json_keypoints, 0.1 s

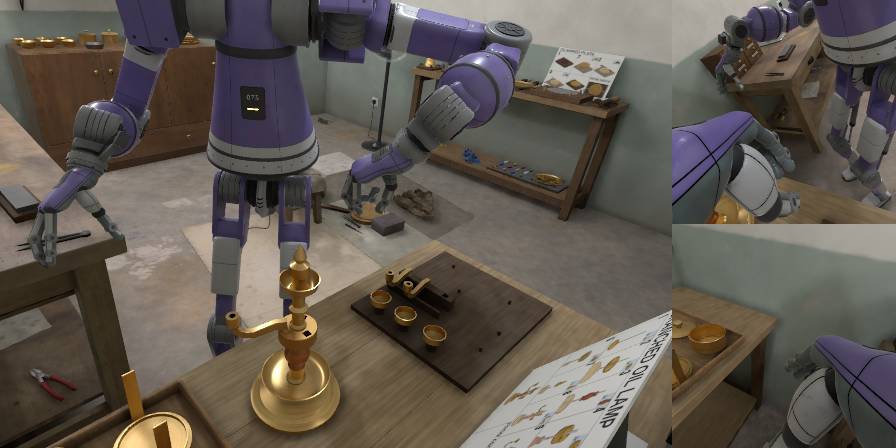R 358 -242 926, 26 33 -91, 79 -62 0, 96, tips 15 -12 123, 21 106 124, 4 106 125, -13 107 122. L 262 256 996, -14 3 -99, 4 100 3, 23, tips 15 -28 124, 24 -66 126, 6 -65 125, -10 -40 66. Base. Camera 1003 184 1365, -87 1 -49, -2 100 7
{"right": {"points": [326.6, -282.2, 1034.9, 312.3, -206.3, 926.3, 403.6, -277.8, 926.2], "thumb": [15.0, -12.0, 123.1], "index": [21.1, 105.6, 124.2], "middle": [4.0, 106.3, 125.3], "ring": [-12.5, 106.7, 121.6]}, "left": {"points": [279.6, 252.4, 1115.1, 263.3, 277.8, 996.9, 261.7, 234.8, 995.8], "thumb": [15.0, -27.7, 123.9], "index": [24.0, -66.1, 125.5], "middle": [6.4, -65.5, 125.5], "ring": [-9.8, -40.2, 66.1]}, "base": [0.0, 0.0, 0.000]}

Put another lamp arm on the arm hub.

{"right": {"points": [326.4, -282.2, 1035.1, 312.4, -206.0, 926.6, 403.6, -277.7, 926.5], "thumb": [14.9, -12.0, 123.1]}, "left": {"points": [274.3, 262.9, 1084.1, 256.5, 293.4, 967.4, 248.3, 251.1, 965.6], "middle": [6.4, -65.4, 125.5], "ring": [-9.8, -40.2, 65.6]}, "base": [0.1, 0.0, 0.000]}
